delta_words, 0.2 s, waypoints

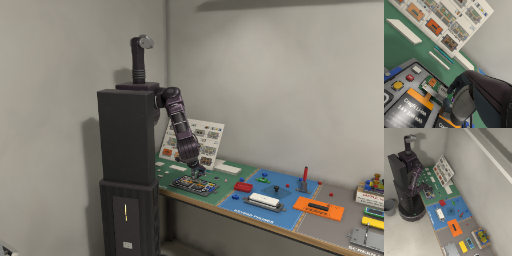R 31 727 1563, 0 100 0, 59 0 81, 4, tips 14 27 90, 15 52 91, 5 36 62, -8 33 56, -18 32 50. Base. Camera 754, 0 27 96, 100 -1 0

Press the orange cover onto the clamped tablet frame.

R right 2 up 7 near 1 tipaway 0 open 9t500493500i499507500m500500499r500500500l500500500 B500500500
